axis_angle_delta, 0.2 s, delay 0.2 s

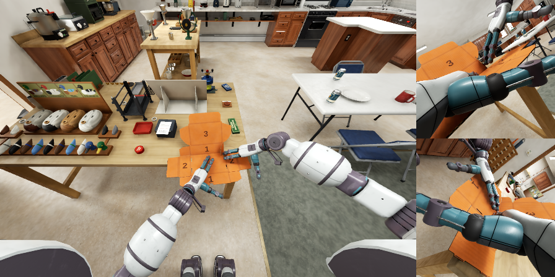R 580 -211 818, 35 0 -94, -2 100 0, 119, tips 154 11 55, 37 167 131, 5 170 142. L 475 23 743, 41 -16 -90, -83 35 -44, 119, tips 154 -11 55, 37 -174 124, 7 -182 132. Base. Head 0 50. Camera 117 0 1534, 64 0 -76, 0 -100 0

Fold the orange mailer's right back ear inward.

right position: 0.4 2.6 -0.1; rotation: 0.11 0.65 0.75 0.3; thumb: 0.0 0.0 0.0; index: -0.2 -0.3 0.2; middle: 0.2 0.6 -0.5
left position: -0.2 0.1 -1.1; rotation: 0.32 0.95 -0.04 3.8; thumb: 0.0 0.0 0.0; index: 0.0 0.0 0.0; middle: 0.1 2.1 1.6
base: 0.0 0.0 0.0
